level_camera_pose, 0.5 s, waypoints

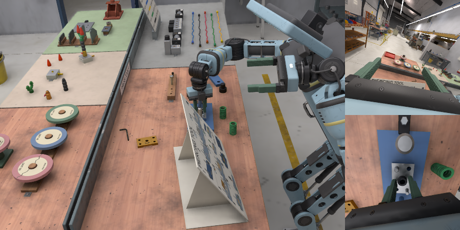R 67 952 1509, 0 100 0, 98 0 21, 30. L 192 501 965, -99 7 15, 14 -16 98, 110. Base. Camera 1013, -4 54 84, 100 7 0
R517738627500600500598500521030 L548625491401507515514484598110 B500500500

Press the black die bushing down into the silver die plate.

R517735627500600500598500521029
